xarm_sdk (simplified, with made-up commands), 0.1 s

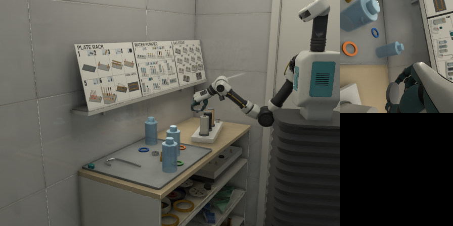R 548 -341 211, 24 -46 -86, 93 37 6, 27, tips 16 17 124, 15 75 125, 6 45 63, -10 43 56, -22 41 51. Base. Camera 406 1581 654, 15 -96 -24, -99 -16 0
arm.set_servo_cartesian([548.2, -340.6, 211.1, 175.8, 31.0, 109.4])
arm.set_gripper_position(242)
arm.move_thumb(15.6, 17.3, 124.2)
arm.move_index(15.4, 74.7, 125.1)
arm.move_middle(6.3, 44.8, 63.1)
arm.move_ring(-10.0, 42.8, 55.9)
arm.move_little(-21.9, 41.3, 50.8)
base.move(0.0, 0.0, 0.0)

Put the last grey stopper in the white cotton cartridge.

arm.set_servo_cartesian([548.1, -340.6, 211.1, 176.0, 31.0, 109.5])
arm.set_gripper_position(106)
arm.move_thumb(17.4, 29.3, 122.2)
arm.move_index(15.6, 63.7, 123.1)
arm.move_middle(6.3, 44.8, 63.0)
arm.move_ring(-10.1, 43.0, 55.8)
arm.move_little(-21.8, 42.1, 50.9)
base.move(-19.1, -6.8, -1.6)
